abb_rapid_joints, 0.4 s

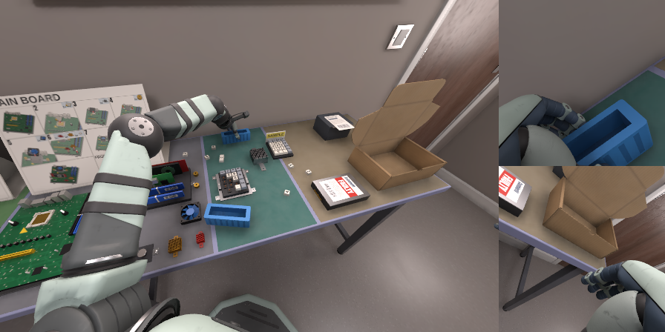R joints 170 -1 -65 120 -49 -26 -29, 367 -425 940, 0 0 -100, 100 0 0, 81, tips 13 -10 103, 18 89 104, 3 90 105, -11 90 102. L joints 118 23 43 59 40 -10 -5, 720 251 832, 19 -32 -93, -85 -52 1, 35, tips 13 -15 104, 18 -62 105, 3 -63 105, -11 -63 102. Torso joints 526. Base. Head 16 45. Camera 132 22 1261, 68 20 -71, 28 -96 0
T_ROB_R: MoveAbsJ [169.9,-1.2,-65.2,119.7,-48.6,-26.4,-28.7], vmax, fine, tool0;
T_ROB_R: g_MoveTo 80.6;
T_ROB_R: Set_thumb [12.5,-10.3,103.3];
T_ROB_R: Set_index [17.8,89.0,104.3];
T_ROB_R: Set_middle [3.3,89.6,105.3];
T_ROB_R: Set_ring [-10.6,89.9,102.2];
T_ROB_L: MoveAbsJ [117.9,22.8,43.2,58.5,40.4,-10.1,-5.3], vmax, fine, tool0;
T_ROB_L: g_MoveTo 34.5;
T_ROB_L: Set_thumb [12.9,-15.4,104.1];
T_ROB_L: Set_index [17.9,-62.2,105.0];
T_ROB_L: Set_middle [3.5,-63.0,104.8];
T_ROB_L: Set_ring [-10.7,-62.9,101.9];
Set_torso [525.9];
Set_base [0.0,0.0,0.0];
Set_head [16.2,45.1];

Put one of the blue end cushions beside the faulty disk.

T_ROB_R: MoveAbsJ [170.0,-1.1,-65.3,119.7,-48.6,-26.4,-28.8], vmax, fine, tool0;
T_ROB_L: MoveAbsJ [123.3,22.4,46.2,58.1,47.1,-13.1,-7.5], vmax, fine, tool0;
T_ROB_L: g_MoveTo 17.2;
T_ROB_L: Set_thumb [13.1,-27.4,102.2];
T_ROB_L: Set_index [16.9,-54.1,104.0];
T_ROB_L: Set_middle [3.5,-59.2,104.5];
T_ROB_L: Set_ring [-10.6,-61.7,101.6];
Set_base [0.1,0.3,0.0];
